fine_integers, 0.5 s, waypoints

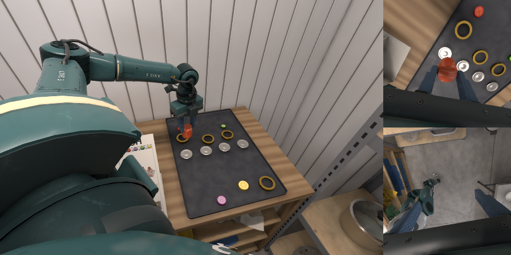R 113 -427 437, 0 0 -100, -34 -94 0, 110. L 404 473 175, 0 1 -100, 100 -7 0, 40. Base. Head 50 42. Camera 83 64 635, 48 57 -67, 77 -64 0
11270,-42695,43724,30956,-5351,-29,11000,40394,47284,17481,-22888,-21437,-63,4019,0,0,0,8721,7313

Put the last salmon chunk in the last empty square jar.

11265,-42693,43698,30953,-5350,-26,11000,27411,61689,17391,-22865,-21418,-29,3753,18,-9,-1,8703,7313
